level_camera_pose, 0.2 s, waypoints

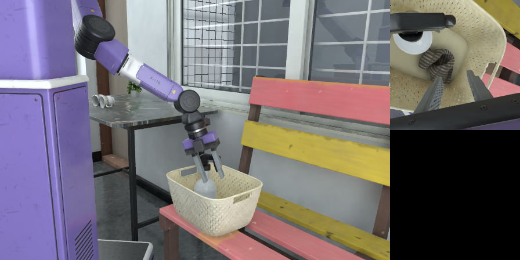R 63 393 1016, 34 94 -9, 91 -35 -22, 48. Camera 1005, 0 23 97, 100 -1 0
R516598504534594491591465478048

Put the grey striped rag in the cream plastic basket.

R516586504533594491591465478048
